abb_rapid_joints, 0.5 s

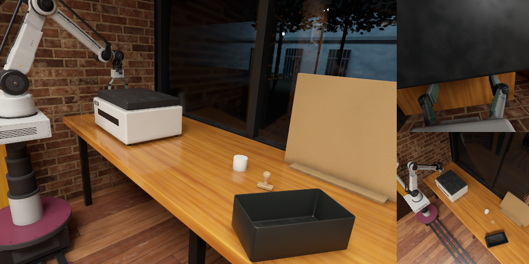R joints -7 26 128 0 90 -82, 646 76 226, 0 0 -100, -100 2 0, 113. Torso joints 311. Base. Camera -112 -1679 519, 63 72 -30, 76 -65 5
MoveAbsJ [-6.6,25.7,127.8,0.4,90.0,-82.0], vmax, fine, tool0;
g_MoveTo 113.0;
Set_torso [310.9];
Set_base [0.0,0.0,0.0];

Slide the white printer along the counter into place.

MoveAbsJ [-3.1,24.6,128.1,0.1,89.7,-85.8], vmax, fine, tool0;
